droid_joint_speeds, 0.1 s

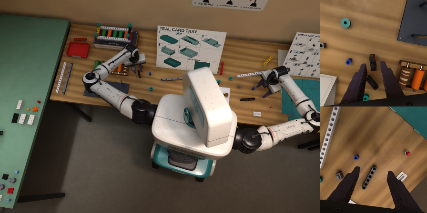R joints 81 60 -97 93 -96 75 -95, 469 -360 119, 0 0 -100, -78 -62 0, 64. L joints 58 73 -76 97 78 -74 52, 415 429 89, 0 0 -100, -46 89 0, 32. Torso joints 385. Base. Camera -209 29 1524, 28 12 -95, 28 -96 -4

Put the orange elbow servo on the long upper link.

[0.00, 0.00, 0.00, 0.00, 0.00, 0.00, 0.00, 0.50, -0.07, -0.05, -0.03, -0.08, -0.03, 0.09, -0.02, 0.75, 0.000, 0.000, 0.000, 0.00]
